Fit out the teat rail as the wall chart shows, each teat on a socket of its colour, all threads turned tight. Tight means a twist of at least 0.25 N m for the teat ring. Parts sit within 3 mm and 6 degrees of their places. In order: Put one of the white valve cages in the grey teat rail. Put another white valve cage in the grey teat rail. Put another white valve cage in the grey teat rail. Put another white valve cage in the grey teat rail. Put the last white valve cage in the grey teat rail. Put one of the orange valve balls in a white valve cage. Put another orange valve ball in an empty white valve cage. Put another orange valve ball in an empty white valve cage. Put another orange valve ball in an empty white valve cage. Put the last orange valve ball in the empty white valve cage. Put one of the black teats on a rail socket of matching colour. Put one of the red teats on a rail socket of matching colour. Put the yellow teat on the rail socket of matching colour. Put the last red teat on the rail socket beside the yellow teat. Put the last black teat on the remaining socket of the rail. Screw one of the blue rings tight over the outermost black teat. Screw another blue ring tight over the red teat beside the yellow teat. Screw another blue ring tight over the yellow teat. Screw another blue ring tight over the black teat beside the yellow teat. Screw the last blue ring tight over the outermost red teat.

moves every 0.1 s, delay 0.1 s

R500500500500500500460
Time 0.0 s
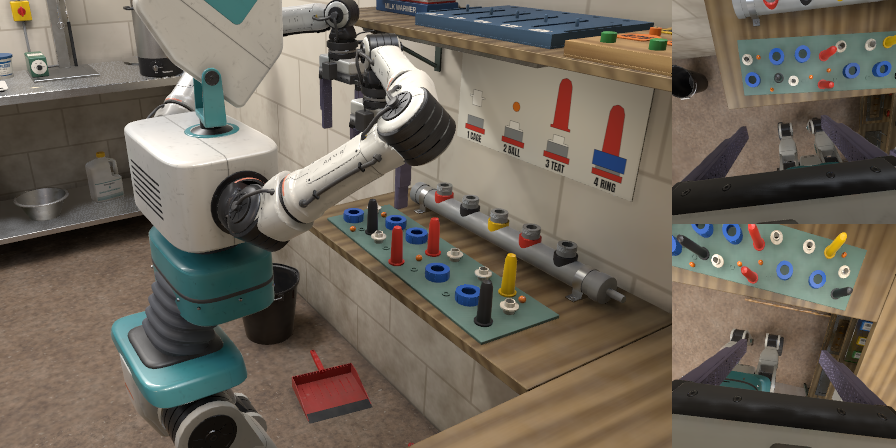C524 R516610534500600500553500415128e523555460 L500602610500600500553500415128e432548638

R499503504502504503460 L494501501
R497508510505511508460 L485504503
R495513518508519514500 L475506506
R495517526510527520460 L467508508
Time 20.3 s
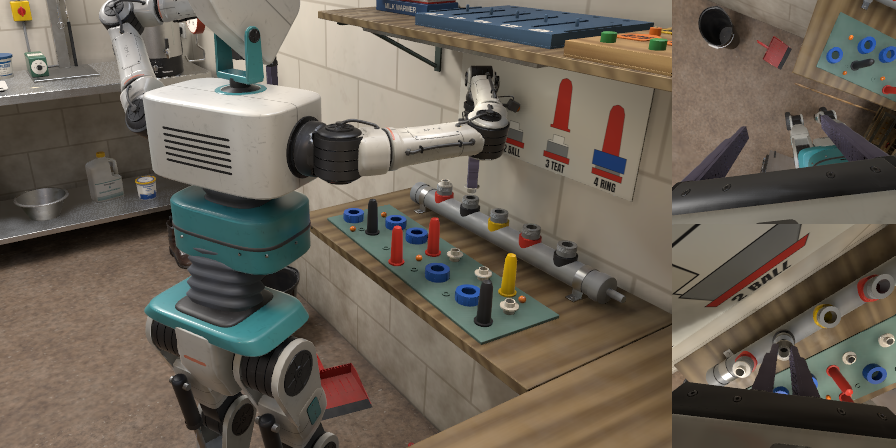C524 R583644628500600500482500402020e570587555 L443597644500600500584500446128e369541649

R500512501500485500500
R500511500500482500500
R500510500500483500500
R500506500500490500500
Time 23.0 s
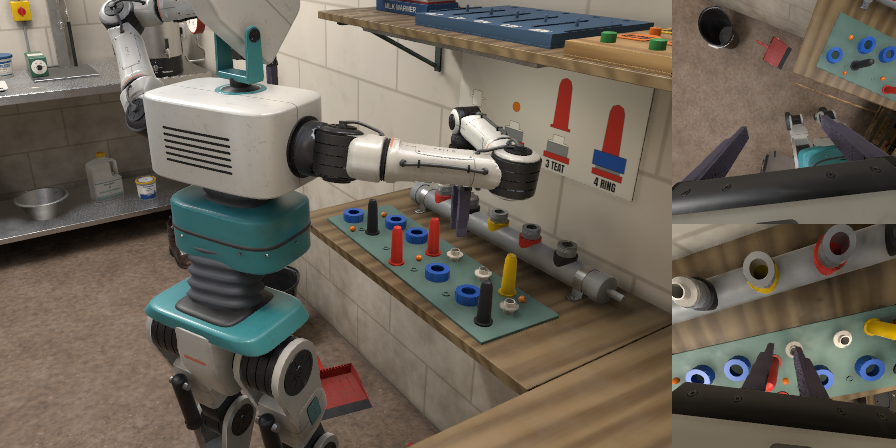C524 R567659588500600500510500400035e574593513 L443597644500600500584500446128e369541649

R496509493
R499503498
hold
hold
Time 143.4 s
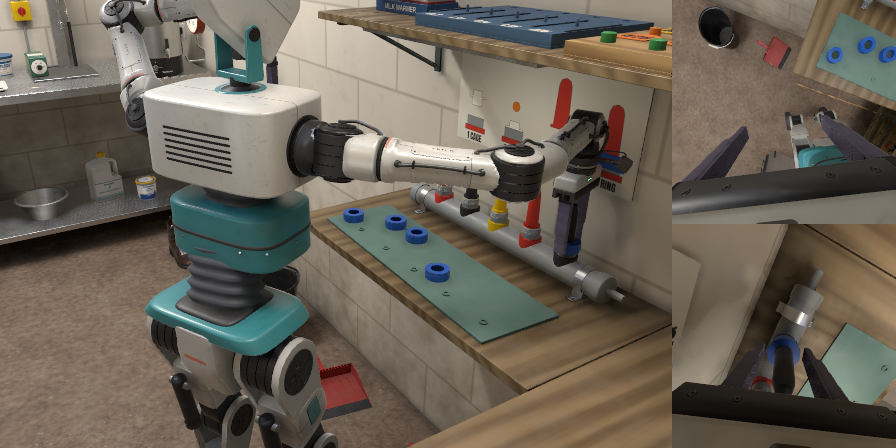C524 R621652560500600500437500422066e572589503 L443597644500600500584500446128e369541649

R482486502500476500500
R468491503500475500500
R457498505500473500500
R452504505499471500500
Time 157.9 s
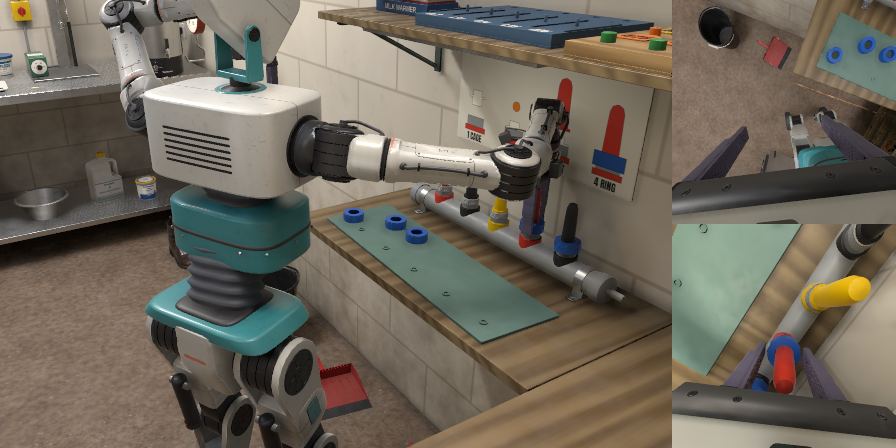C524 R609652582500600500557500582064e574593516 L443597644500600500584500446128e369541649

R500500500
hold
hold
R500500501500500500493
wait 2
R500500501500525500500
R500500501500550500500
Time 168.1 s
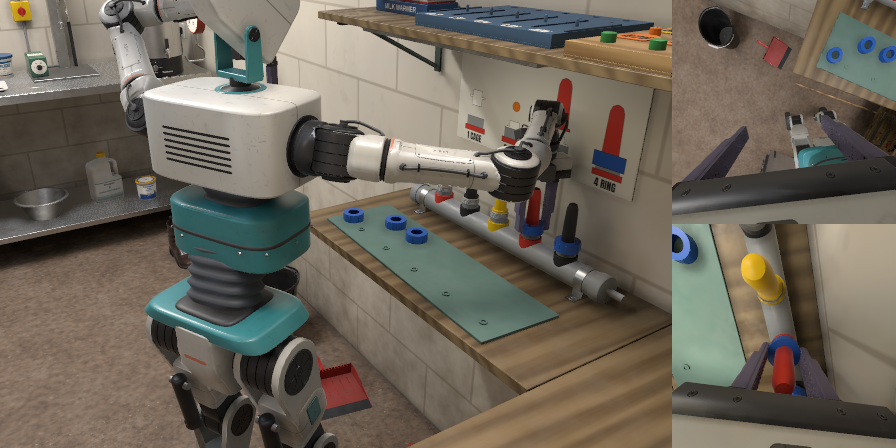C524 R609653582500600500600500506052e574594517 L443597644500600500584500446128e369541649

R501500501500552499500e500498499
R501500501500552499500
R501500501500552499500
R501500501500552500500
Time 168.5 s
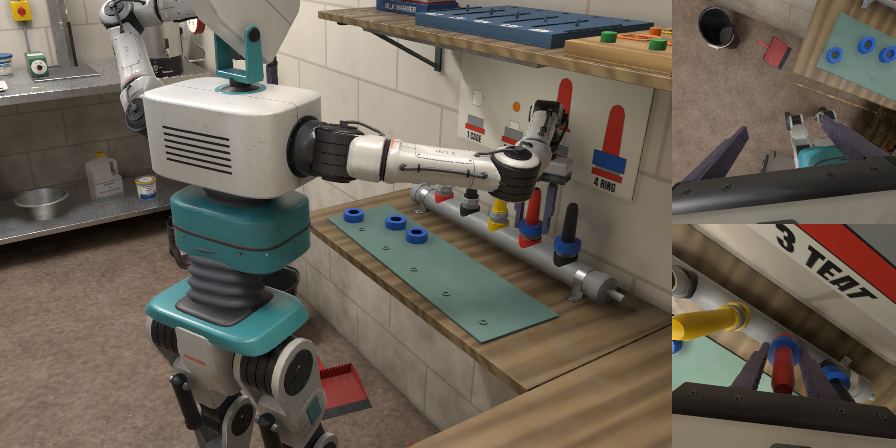C524 R609653582500600500581500442052e574594516 L443597644500600500584500446128e369541649

R501500501500553500500
R501500501500553499500
R501500501500552499500
R501500501500552500500e500498500
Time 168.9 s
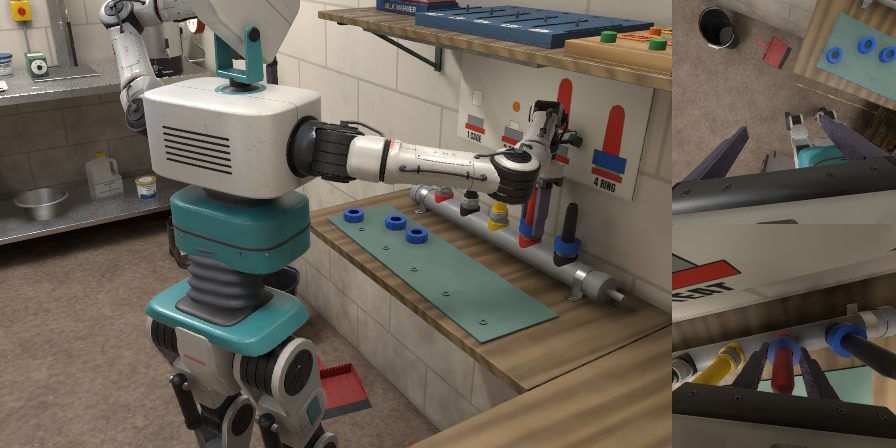C524 R609653583500600500506500400052e574595516 L443596644500600500584500446128e369541649

R501500501500551500500
R501500500500544500500
R501500500500535500500
R501500501500526500500
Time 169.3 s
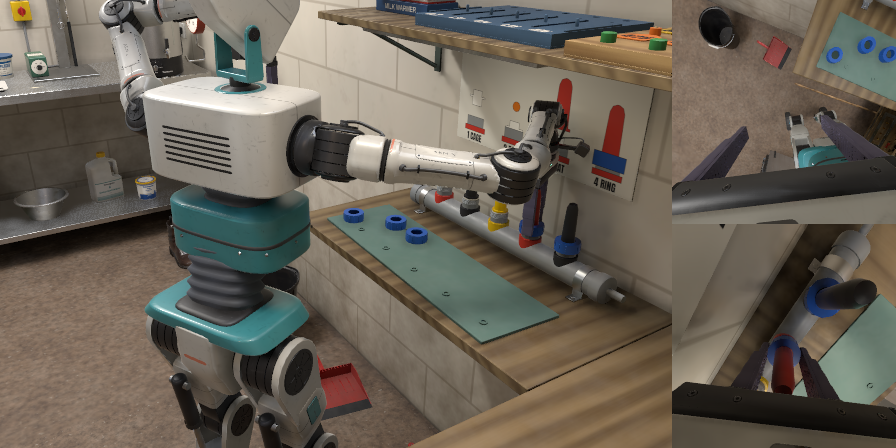C524 R609653583500600500438500422052e574595516 L443597644500600500584500446128e369541649

R501500501500519500500
R501500501500513500500
R501500501500510500500
R501500501501508500500
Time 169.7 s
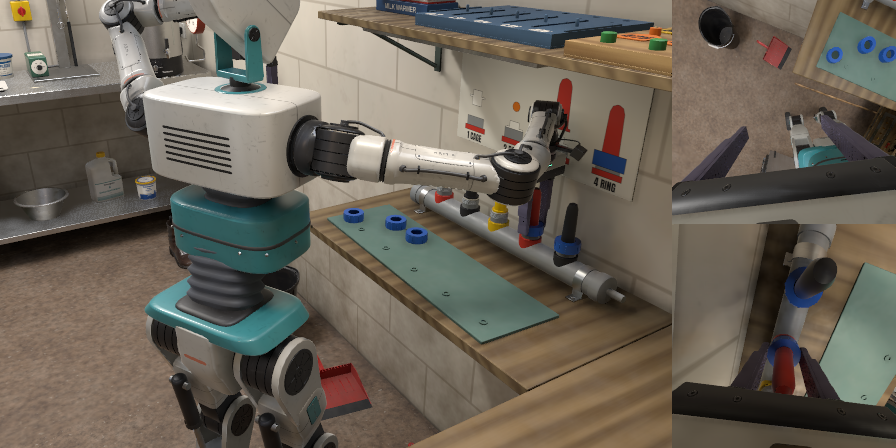C524 R609653582500600500419500441052e574595517 L443597644500600500584500446128e369541649

R501500501501505500500
hold
hold
R501500501500503500515
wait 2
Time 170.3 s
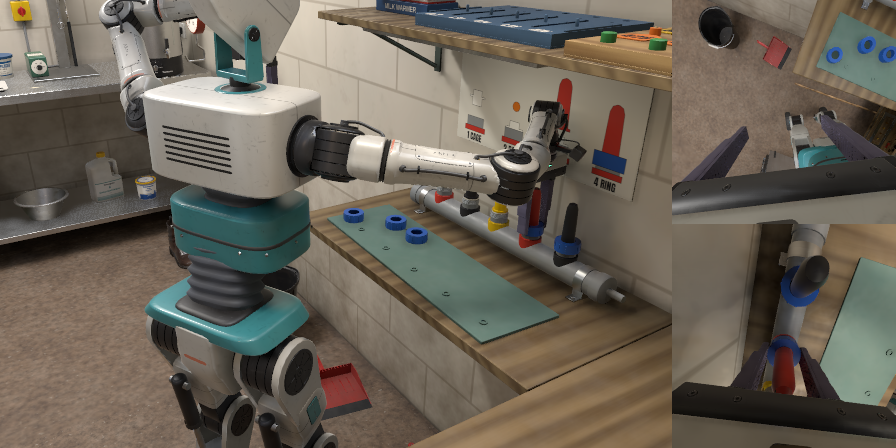C524 R609653582500600500417500445052e574595517 L443596644500600500584500446128e369541649

hold
hold
hold
R500500499500490500500
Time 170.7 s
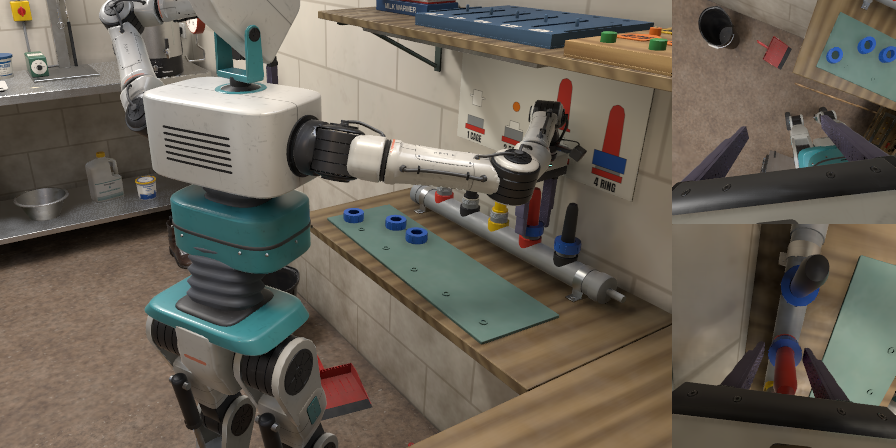C524 R609653583500600500416500446067e574595517 L443597644500600500584500446128e369541649

R500499500500473500500
R500498500500461500500
R500497500500457500500
R500497500500456500500e500494498
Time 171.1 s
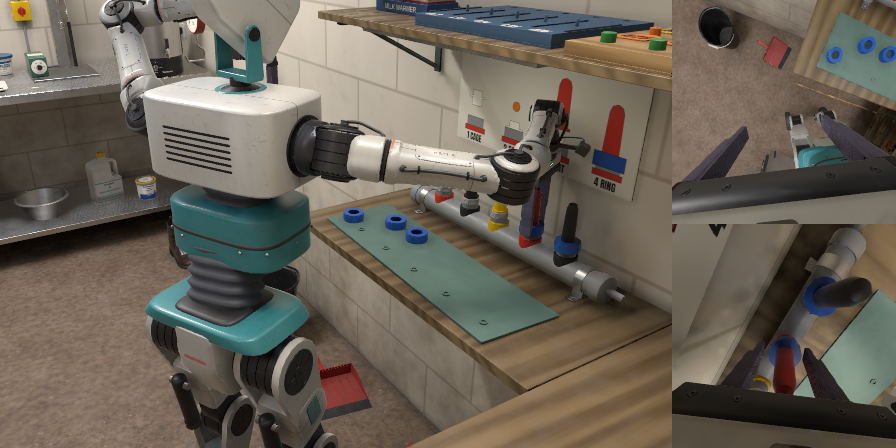C524 R609652583500600500446500416067e574595517 L443597644500600500584500446128e369541649

R500498500500456500500
R493498500500466500500
R481498501500484500500
R468498504500495500500
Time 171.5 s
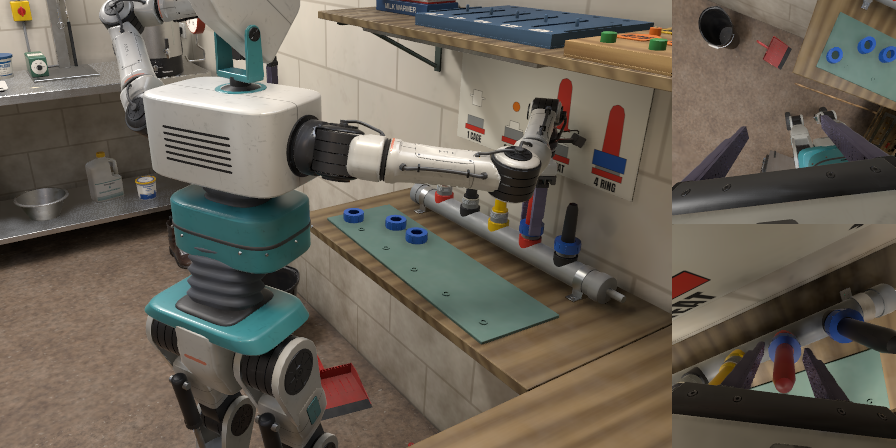C524 R607651583500600500498500400067e574594516 L443597644500600500584500446128e369541649

R455499508500496500500
R450502514500490500500
R451506522500482500500
R453510528499475501500
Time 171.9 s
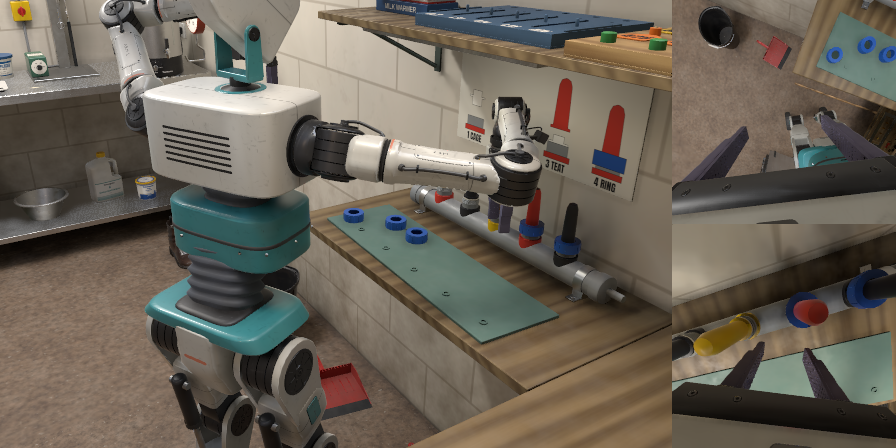C524 R587651587501600501511501401067e574594513 L443597644500600500584500446128e369541649

R455511531499470501500
R455511532500468501500
R456512531500467501500e500507532
R456512531500468500500
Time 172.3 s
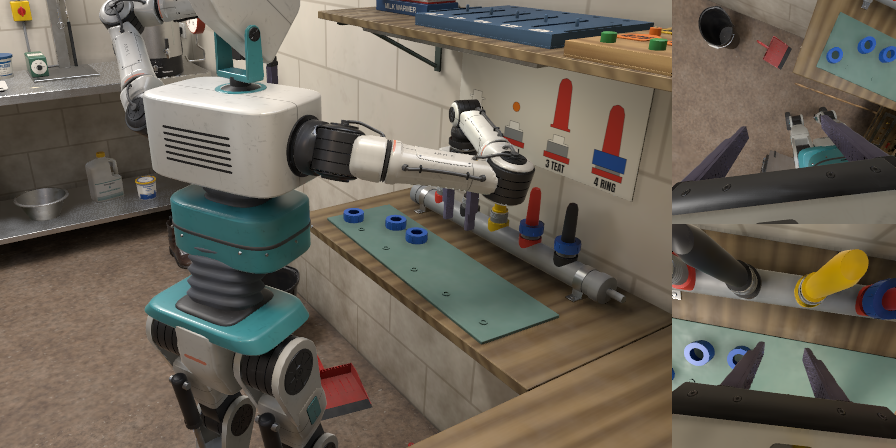C524 R567656600500600500554500416067e574599524 L443597644500600500584500446128e369541649

R457511531501470500500
R463513526500474501500
R475515518500479501500
R486513510501486500500
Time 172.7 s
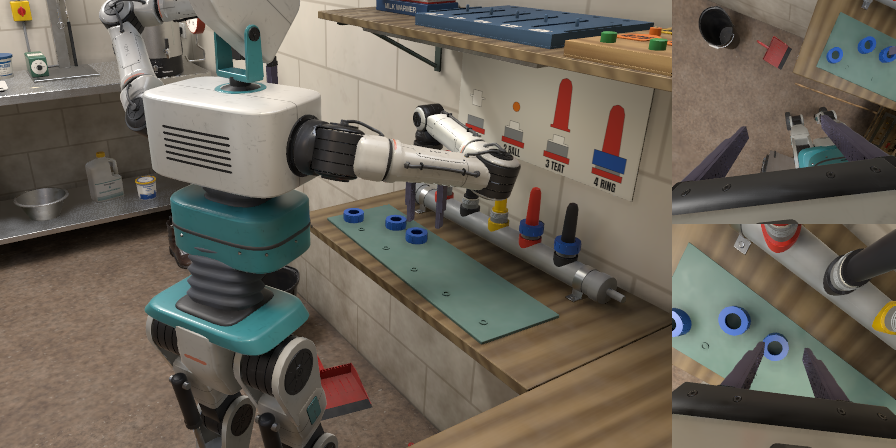C524 R550662612500600499584500446067e572603540 L443597644500600500584500446128e369541649

R495506504501494500500
hold
hold
R500500500
R499504498
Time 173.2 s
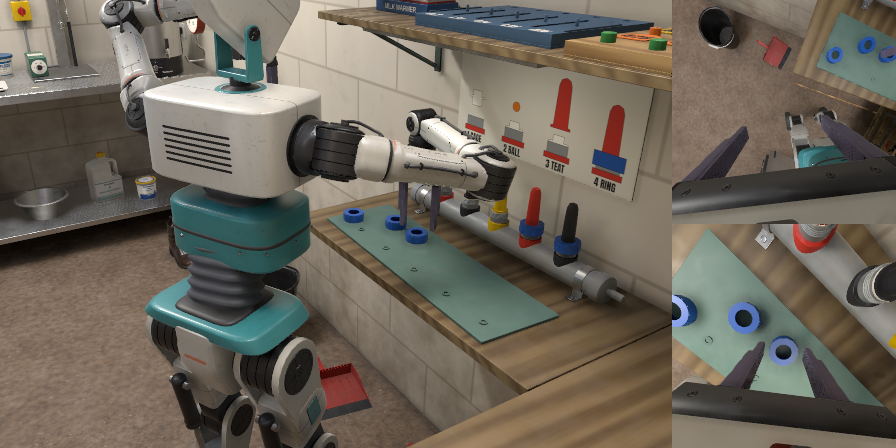C524 R547664614500600500589500454067e571604543 L443597644500600500584500446128e369541649

R498510495
R498514495
R499516497
R500513499500500500479
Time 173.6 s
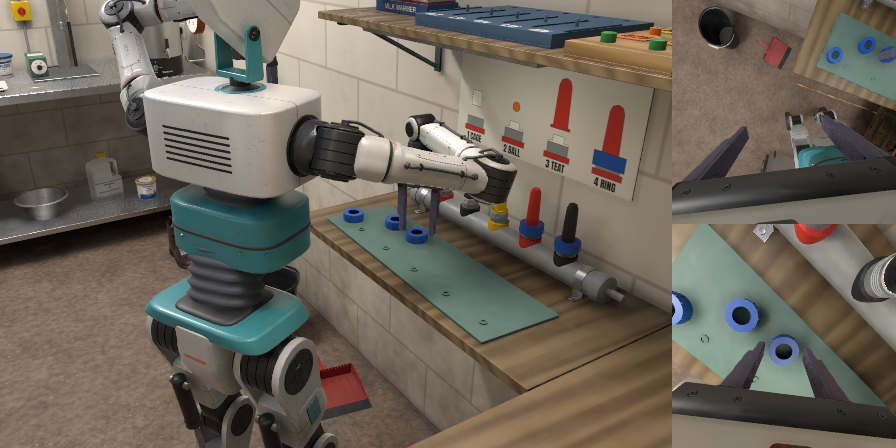C524 R547668612500600500589500454067e571606541 L443597644500600500584500446128e369541649

hold
hold
hold
hold
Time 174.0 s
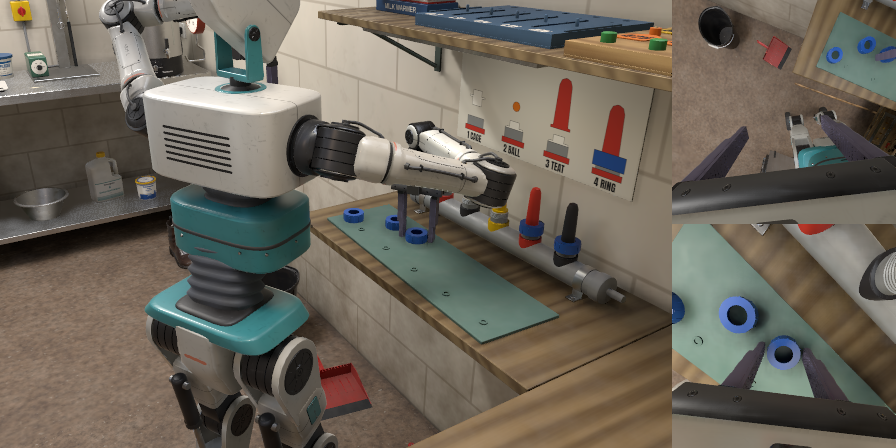C524 R547672612500600500589500454055e571607541 L443597644500600500584500446128e369541649

hold
R500494500500496500500
R500484500500488500500
R501471500500481500500
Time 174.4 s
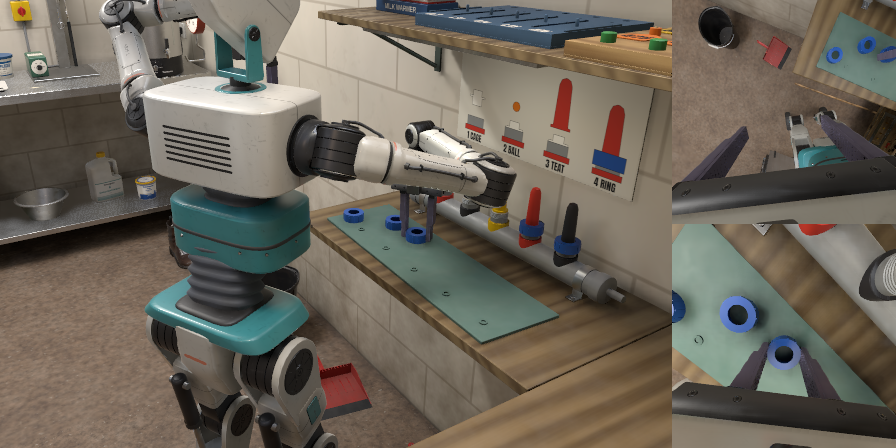C524 R547671612500600500590500456053e571607541 L443597644500600500584500446128e369541649

R501459499499478500500
R503452499500475500500e504477504
R505450499500473500500e504475503
R508451498499472500500e503471504
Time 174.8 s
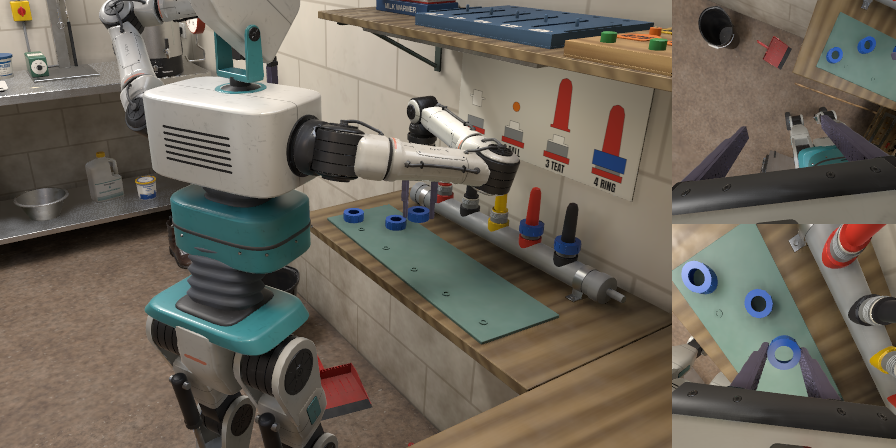C524 R547654612500600501599500488053e572599542 L443597644500600500584500446128e369541649

R512452498499470500500e503465500
R518455497500470500500e502464496 Le500500500
R525459496500470500500e501468492
R533470495500471500500e500473491
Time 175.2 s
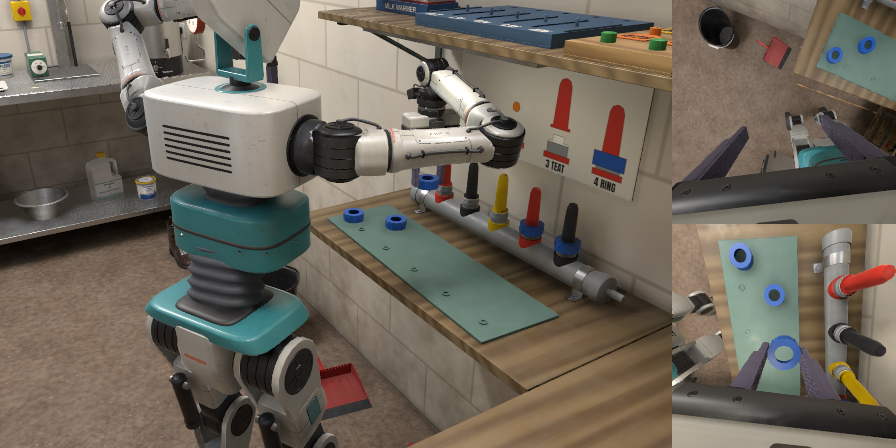C524 R553633611500600500595500532053e574585541 L443597644500600500584500446128e369541649

R540483494500472500500e500482489
R545494493500474499500e501495488
R549499492500476499500e501500491
R550500492500480499500
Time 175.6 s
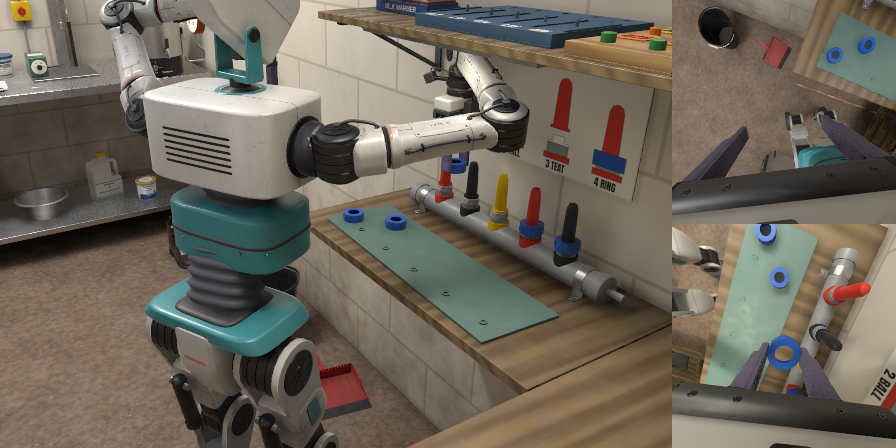C524 R570624609499600500574501568053e574578537 L443596644500600500584500446128e369541649

R549500492500486499500
R542501494500491499500
R532501495
R520500497
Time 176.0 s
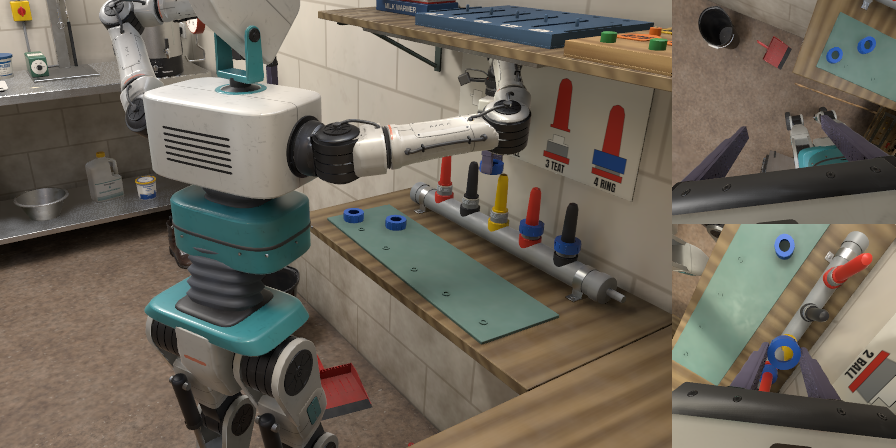C524 R590624606499600500556501583053e574578536 L443597644500600500584500446128e369541649

R508500499
hold
hold
hold
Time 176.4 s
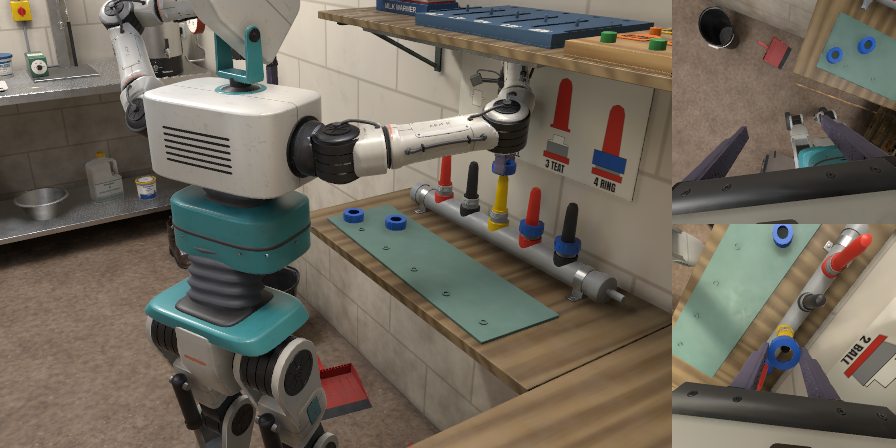C524 R595624605500600500556500583053e574578536 L443597644500600500584500446128e369541649

R501510501
R501520501
R501530501
R500535501e501511493
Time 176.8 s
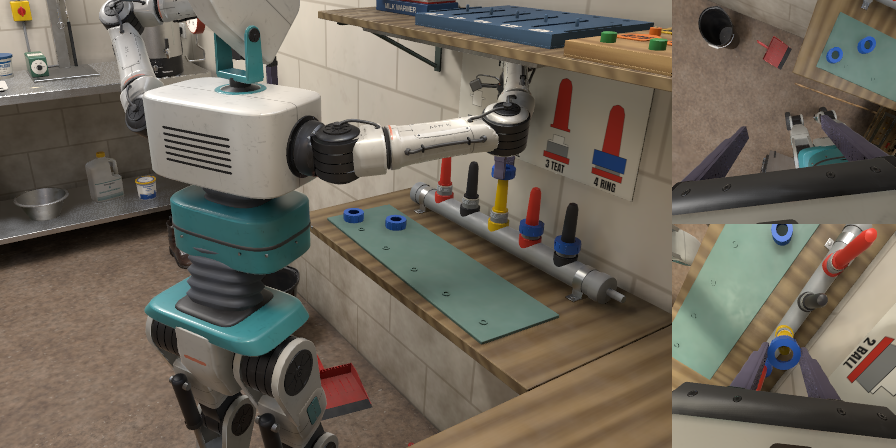C524 R596628605500600499556501583053e574580536 L443597644500600500584500446128e369541649

R500536500e501509494
R500533500501500500500
R500526500
R500518500
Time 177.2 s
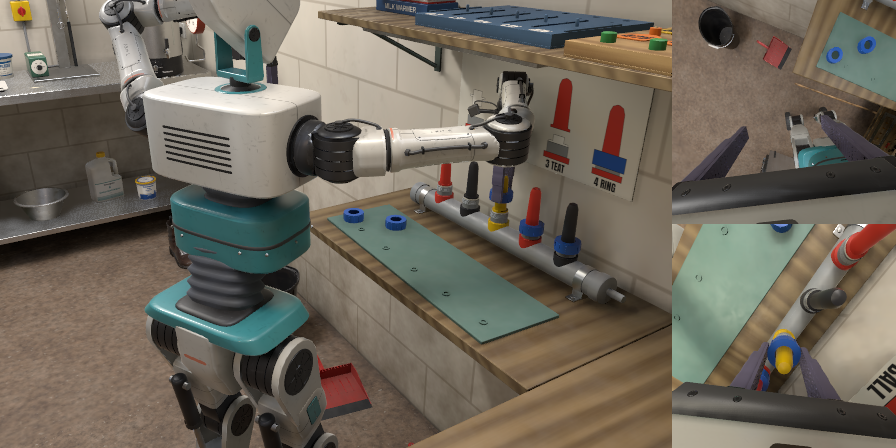C524 R596643605500600500556500583053e575584534 L443597644500600500584500446128e369541649

R500513500
R500511500
R500507500
hold
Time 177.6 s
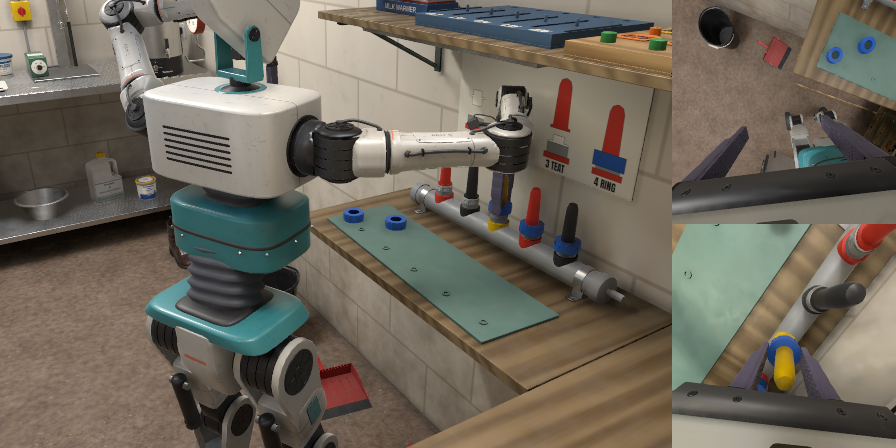C524 R596650605500600500556500583053e575587533 L443597644500600500584500446128e369541649

hold
R500501500500525500500
R500501500500550500500
R500501501500558500500
